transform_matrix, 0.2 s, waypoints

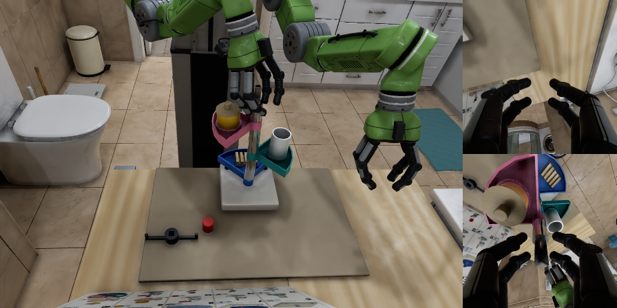R 436 104 1124, 24 33 -91, -71 70 7, 40, tips 18 -28 147, 18 28 147, -18 24 146, -18 -24 146. L 582 340 1048, 33 9 -94, 21 96 17, 29, tips 18 23 147, 18 -22 146, -18 -22 147, -18 23 147. Base. Camera 985 -21 1497, -72 9 -68, 6 100 7
right matrix: -0.660 -0.712 0.237 0.436 -0.633 0.698 0.334 0.104 -0.403 0.070 -0.912 1.124; gripper: 0.040; thumb: 0.018 -0.028 0.147; index: 0.018 0.028 0.147; middle: -0.018 0.024 0.146; ring: -0.018 -0.024 0.146
left matrix: -0.921 0.212 0.326 0.582 0.253 0.963 0.090 0.340 -0.295 0.166 -0.941 1.048; gripper: 0.029; thumb: 0.018 0.023 0.147; index: 0.018 -0.022 0.146; middle: -0.018 -0.022 0.147; ring: -0.018 0.023 0.147
base: 0.000 0.000 0.000

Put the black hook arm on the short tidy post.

right matrix: -0.660 -0.712 0.237 0.436 -0.633 0.698 0.334 0.104 -0.404 0.070 -0.912 1.124; gripper: 0.039; middle: -0.018 0.027 0.147; ring: -0.018 -0.027 0.147
